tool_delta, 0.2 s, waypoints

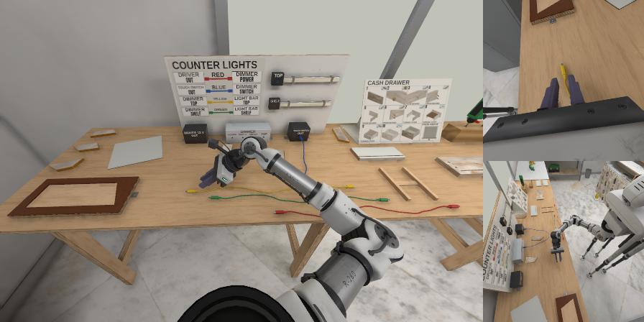R -132 454 412, -76 65 -2, -2 0 100, 20. Base. Head -4 41. Camera 509, 0 66 76, 100 0 0

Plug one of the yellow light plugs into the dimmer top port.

R502499537501499499500 B500500500
